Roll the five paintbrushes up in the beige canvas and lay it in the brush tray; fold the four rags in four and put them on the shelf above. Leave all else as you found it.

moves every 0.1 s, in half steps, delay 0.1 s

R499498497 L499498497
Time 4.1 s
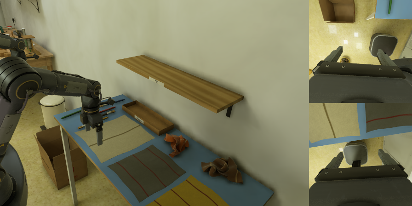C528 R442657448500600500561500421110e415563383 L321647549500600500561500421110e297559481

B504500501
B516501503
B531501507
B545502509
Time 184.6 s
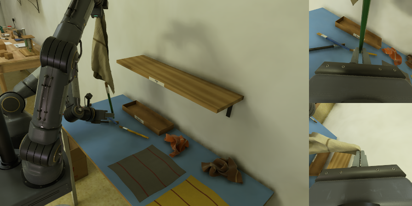C528 R440540533498547588499412547002e431556416 L453664507561542567579469447010e397590524

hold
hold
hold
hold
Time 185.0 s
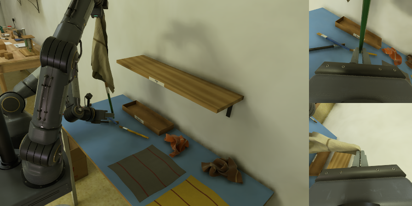C528 R440540533498547588499412547002e431556416 L453664507561542567579469447010e397590524

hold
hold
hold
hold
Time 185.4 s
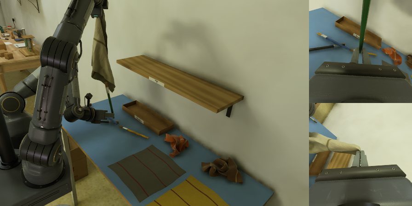C528 R440540533498547588499412547002e431556416 L453664507561542567579469447010e397590524

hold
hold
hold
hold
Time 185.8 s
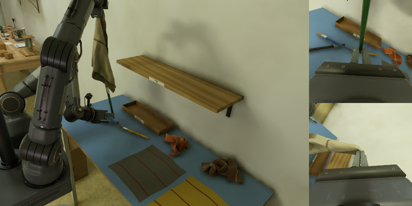C528 R440540533498547588499412547002e431556416 L453664507561542567579469447010e397590524

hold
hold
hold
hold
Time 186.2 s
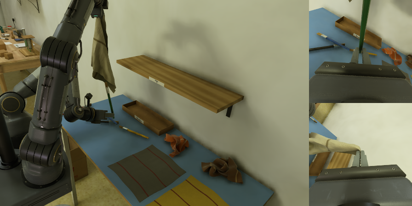C528 R440540533498547588499412547002e431556416 L453664507561542567579469447010e397590524

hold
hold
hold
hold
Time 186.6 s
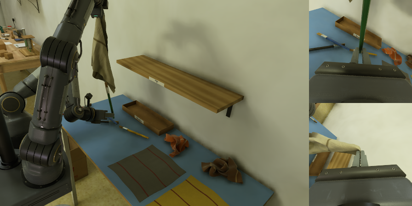C528 R440540533498547588499412547002e431556416 L453664507561542567579469447010e397590524

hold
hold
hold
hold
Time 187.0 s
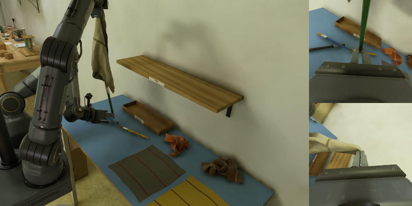C528 R440540533498547588499412547002e431556416 L453664507561542567579469447010e397590524

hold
L485510489494504510500
L474520481487510523500
L467524477484512528500
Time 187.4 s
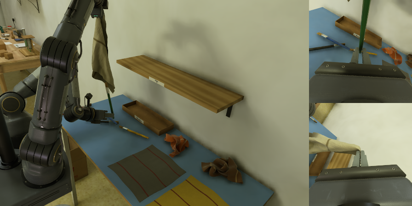C528 R440540533498547588499412547002e431556416 L452665506561545566579471447010e396590525

L468524480483512527500
L470522481484512525500
L469522482485512526500
L468522484484514528500
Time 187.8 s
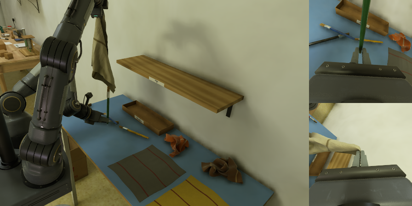C528 R440540533498547588499412547002e431556416 L445670502555563554579480442010e390588529

L468520487484514528500e465500531
L469518490484512528500e467502530
L468518491484512528500e466502527
L469516494484512525500e467502525
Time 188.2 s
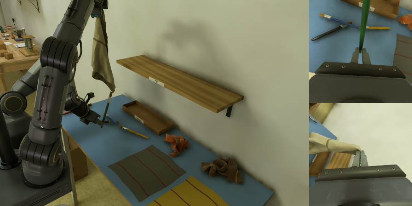C528 R440540533498547588499412547002e431556416 L439675499545579541576489436010e383587535

L471514495484512525500e469506526
L472512496484512528500
L473510499485512526500
L471508502487508520500
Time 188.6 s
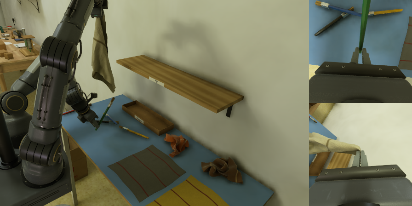C528 R440540533498547588499412547002e431556416 L432678498531591528572496431010e377588540

L468506507488504514500
R500500496500504500500 L463506513491502511500
R501500494500506500500 L460506519491502511500
R504502489500508500500 L454506525491502511500e448506523
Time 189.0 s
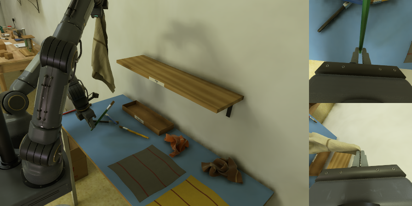C528 R440541533499547588500412547002e430556416 L426680500521596518569498428010e370589544

R509504484500508500500 L450504532491502511500
R513506480501508498500 L446504534491502511500
R518506476501508498500 L445504536491500511500
R521508471500510500500 L445504540489500512500e424502512
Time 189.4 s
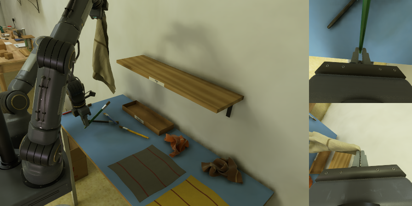C528 R442542530504547588502412547002e430555412 L416681506513598511568499427010e357589548

R524510465500510500500 L443502544490502513500e422506512
R526512462500508500500 L444504547491502511500e425504506
R531514458500508500500 L444504547491502511500e430502502
R535514453500508500500 L446504548491502511500e435504498
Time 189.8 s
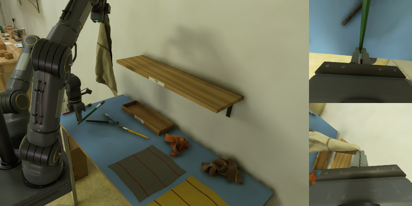C528 R447544524510547588505412546002e430555405 L404682515505600504567499426010e341589550

R537516450500508500500 L447504546491502511500e442506497
R540518449500508500500 L452506544491502511500e451508498
R543520444500510500500 L454506545490502513500e460510498
R545520440499510502500 L457508547490500513500e468514500
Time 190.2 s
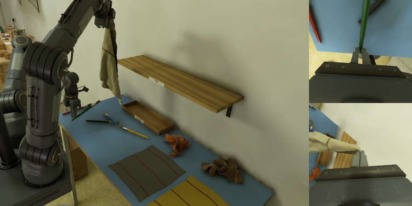C528 R455548514515546587508411546002e430555395 L393683526497600497566499425010e328590549

R546520439499508502500 L458508550489500515500e472518505
R550522436498508499500 L458510554489500515500e475520507
R551522434498508499500 L458512554488500514500e480522507
R554524429500508500500 L460514555488500514500e487524511
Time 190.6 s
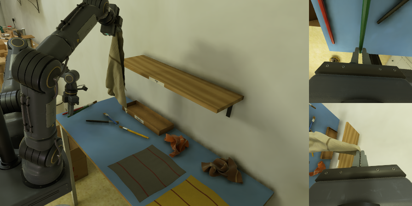C528 R465552502520547586511412546002e428557384 L384685536487598488566500425010e321594550

R556526426500508500500 L465514549489500515500e497526514
R557526427500508500500 L473514535489500515500
R558526425500510500500 L483514522489500515500
R559528423500510500500 L491516511
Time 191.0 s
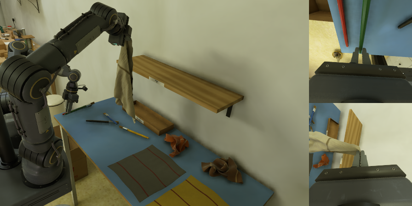C528 R476557489525547585513412545002e425559375 L377688546478596480566500425010e320599553

R562528418500508500500 L496518503
R564528419500508500500 L501520498
R566530415500510500500 L501522498500500500500
R567532414498510499500 L500524500
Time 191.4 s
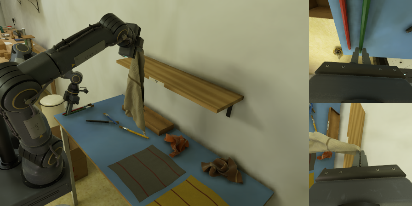C528 R491564470531547583516412544002e421562368 L376692548473593477566500425010e322603555

R560528421498508499500 L498522499
R538516448 L498514499
R514506483 L498514499
hold
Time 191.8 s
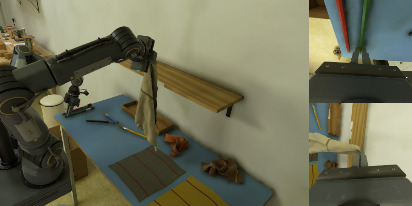C528 R503570455535547581518412543002e419562366 L376695549473593477566501425011e323605556

hold
R497498501
R497498501502500501500
hold
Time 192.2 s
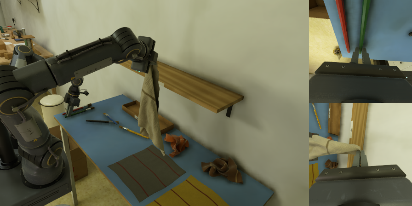C528 R503570455535547581518412543002e419562366 L376695549473593476566500425010e323605556

L498512499501500498514
hold
hold
hold
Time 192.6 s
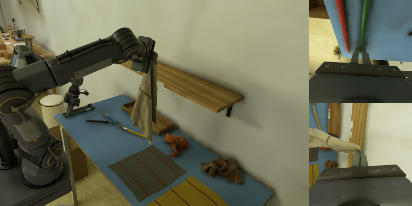C528 R503570455535547581519412543002e419563366 L376695549473593477566500425010e323605556

hold
hold
L499498497
L499494497
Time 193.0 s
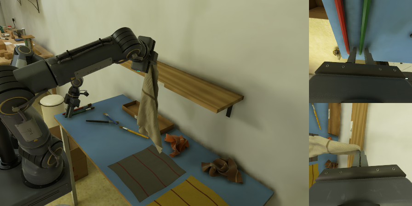C528 R503570455535547581519412543002e419563366 L376697549473593477566500425024e323605556

L500484500500500500503e497498498
L501472503
L503464502
L505454503
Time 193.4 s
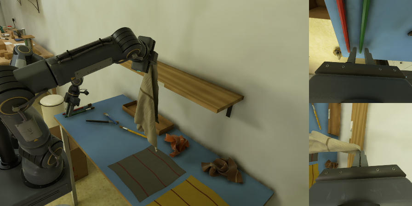C528 R503570455535547581519412543002e419563366 L376694549473593477566500425024e322604556

L505456503
L502476501
hold
hold
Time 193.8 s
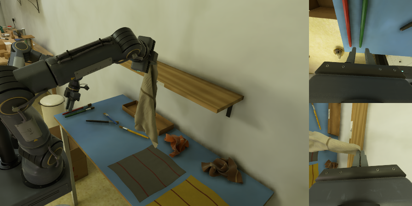C528 R503570455535547581519412543002e419563366 L377686550473593477566500425027e322599553

hold
hold
hold
L498498499
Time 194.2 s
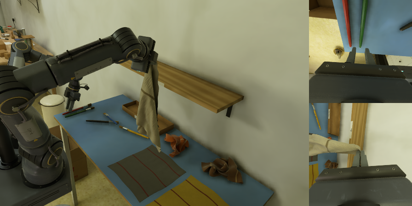C528 R503570455535547581519412543002e419563366 L377686550473593477566500425027e322600553

hold
hold
hold
hold
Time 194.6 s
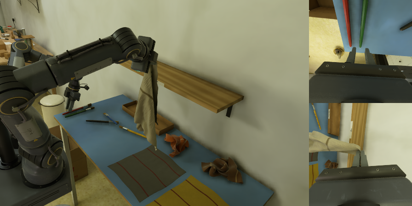C528 R503570455535547581519412543002e419563366 L377686550473593477566500425027e322599553

hold
hold
hold
L520494497498516495500
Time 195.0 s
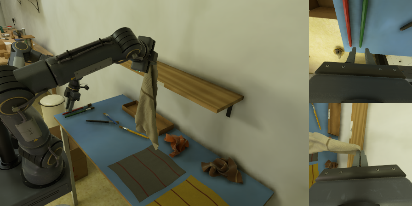C528 R503570455535547581519412543002e419563366 L377686550473593477566500425027e322599553

L539490496499530490500e521514512
L549488495500536488500e524516514
L549488495499538486500
L549490495499538486500
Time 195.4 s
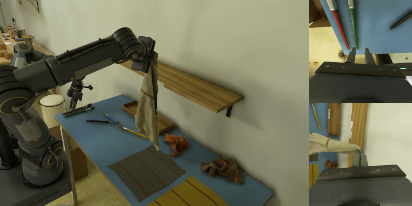C528 R503570455535547581519412543002e419563366 L384685549475595480552496415027e326602555

L548492497500538488500
L548494497500536488500
L548494497498536487500e525518512
L547494494499538486500e524520511
